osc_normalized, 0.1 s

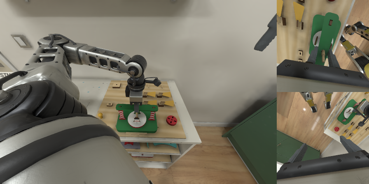R 341 -21 462, 0 0 -100, 0 100 0, 110. L 290 271 147, -1 0 -100, -72 -70 1, 33. Base. Head 46 42. Camera 98 60 498, 52 54 -67, 72 -69 0

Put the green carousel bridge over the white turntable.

[0.000, 0.000, 0.000, 0.000, 0.000, 0.000, -1.00, 0.000, 0.001, -0.008, 0.000, 0.000, 0.000, 1.00, 0.000, 0.000, 0.000, 0.000, 0.000]
